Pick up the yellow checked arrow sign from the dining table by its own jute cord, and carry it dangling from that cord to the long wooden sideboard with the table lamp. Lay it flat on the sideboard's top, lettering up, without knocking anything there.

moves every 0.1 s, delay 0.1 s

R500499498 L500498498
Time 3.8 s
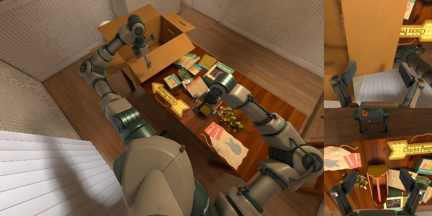C569 R557639305500600500434501575096e609597245 L474637382500600499566500425096e411616347 E548568

R500497498 L500496498
R500492498e498500503 L499492498e500494500
R500485499e497496503 L499486499e500488499
R499480498e497491503 L499480498e500483500
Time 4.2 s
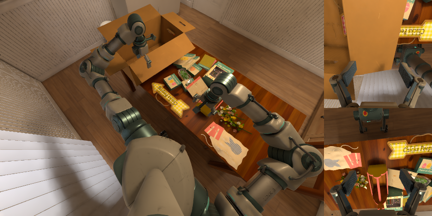C569 R558638306500600499434501575096e609598246 L475637382500600499566499425096e412616347 E548568

R499478498e496489503 L500477498e501481500
R500482498e496490502 L500481498501500500500e500483500
R500486498e497491502 L500485498e499485499
R500485499e497490502 L500484498e500484499
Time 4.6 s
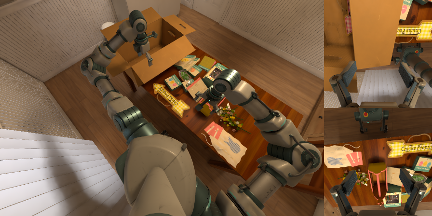C569 R560637308500600499434501575096e611599248 L477635384500600500566500425096e414614349 E548568

R500485499e497489503 L500484498e500484500
R500485498e498489502 L500485499e500485500
R500485498e497490502 L500485499e500485499
R500485499e497490502 L500485498e499484499
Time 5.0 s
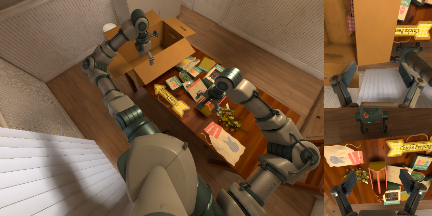C569 R562636309500600499434501575096e612600249 L479634386500600500566500425096e416614351 E548568

R500486499e498488503 L500485498e499484499
R500484498e497487502 L500483498e500482499
R500482498e497487502 L500481498e500481500
R500482498e497487502 L500482498e500482500
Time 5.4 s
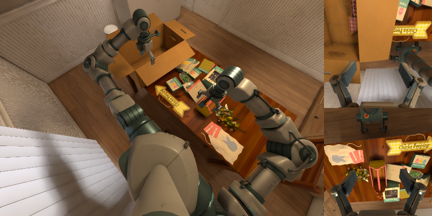C569 R563637311500600499434501575096e613602251 L481635387500600500566500425096e417613352 E548568

R500486498e497489502 L500485499e500484499
R500485498e497489502 L500484499e500483500
R500483499e497488503 L500483498e500483500
R499484499e497488503 L500483498e500483499
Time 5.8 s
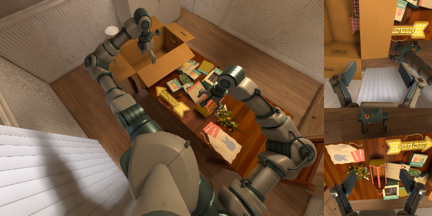C569 R565637312500600499434501575096e614603252 L482635388500600500566500425096e418612353 E548568

R499484498e498488502 L499483498e500483500
R500483498e498487502 L499483498e500483500
R500483498e498487502 L500483498e500482500
R500483498e498487503 L500482498e500481500
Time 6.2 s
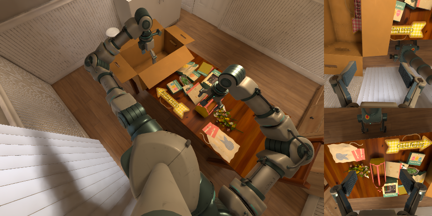C569 R565637313500600499434501575096e614604252 L483635389500600500566500425096e419612353 E548568

R500480498e497485503 L500479498e501479500
R500480498e497486503 L500480498e501480500
R500481498e497487503 L500481498e501480500
R500483499e498488503 L500482498e500481500
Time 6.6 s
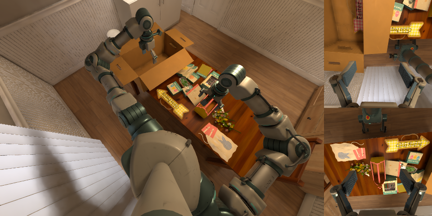C569 R566638313500600499434501575096e615606253 L483636390500600500566500425096e420612354 E548568

R500487498e498491504 L500486498e500485500
Re498498503 Le500493500
Le500498500
R500498499 Le501499500
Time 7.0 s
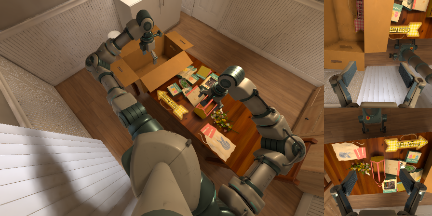C569 R566639313500600499434501575096e615609254 L484637390500600500566500425096e420613354 E548568

Le501498500
Le501498500
L499497498
hold
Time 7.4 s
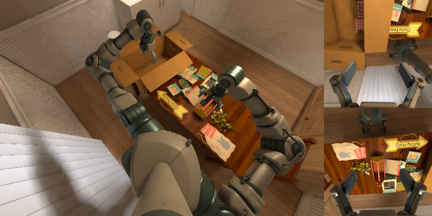C569 R566639313500600499434501575096e615609254 L484637390500600500566500425096e419613354 E548568

hold
B499503500
B497510501
B495520501
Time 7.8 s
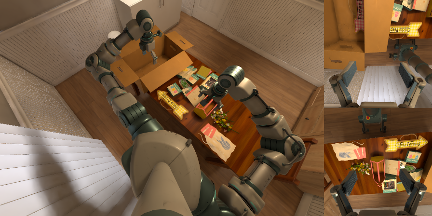C568 R566639314500600500434500575096e613609255 L483637390500600500566500425096e418613355 E548568

L496500501 B493530502
B491538502
B488546503
B486552503
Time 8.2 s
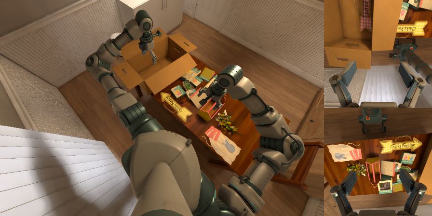C568 R564639315500600500434500575096e610609258 L481637392500600500566500425096e416614356 E548568

B485557503
B485561504
B484564504
B483565504
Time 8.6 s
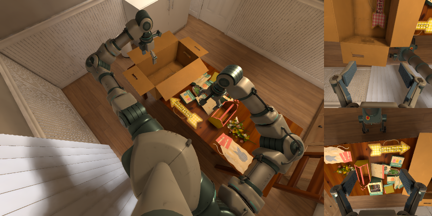C568 R565639314500600499434501575096e613608256 L483637391500600500566500425096e418614355 E548568

B483565504
B483565505
B484563504
B485559504
